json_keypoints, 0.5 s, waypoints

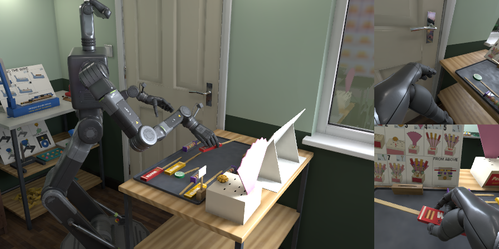R 568 -163 85, 52 18 -84, 41 -91 5, 18, tips 15 24 124, 15 71 126, 6 43 69, -10 41 61, -22 40 55. L 382 224 140, 41 -58 -70, -87 -49 -10, 96, tips 15 12 123, 21 -106 124, 4 -106 125, -13 -107 122, -28 -104 102. Base. Camera 60 -1696 789, 22 91 -35, 97 -23 2
{"right": {"points": [505.8, -185.0, 185.3, 559.9, -145.5, 83.9, 575.6, -180.5, 85.9], "thumb": [15.2, 23.8, 124.1], "index": [15.4, 71.3, 125.6], "middle": [6.3, 43.3, 68.6], "ring": [-9.7, 41.1, 61.2], "little": [-21.5, 40.5, 55.4]}, "left": {"points": [332.6, 294.0, 224.7, 331.4, 196.2, 134.2, 432.0, 252.7, 146.0], "thumb": [15.0, 12.0, 123.1], "index": [21.1, -105.7, 124.2], "middle": [4.0, -106.2, 125.3], "ring": [-12.6, -106.9, 121.5], "little": [-28.1, -104.4, 102.2]}, "base": [0.0, 0.0, 0.000]}

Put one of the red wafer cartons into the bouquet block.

{"right": {"points": [529.8, -225.0, 240.0, 569.1, -207.1, 127.4, 584.3, -225.1, 132.5], "thumb": [16.2, 26.8, 124.1], "index": [15.4, 66.3, 124.6], "middle": [6.3, 43.3, 68.9], "ring": [-9.8, 40.7, 61.3], "little": [-21.3, 40.5, 55.4]}, "left": {"points": [332.7, 293.3, 224.7, 331.4, 195.6, 134.1, 432.0, 252.1, 146.0]}}
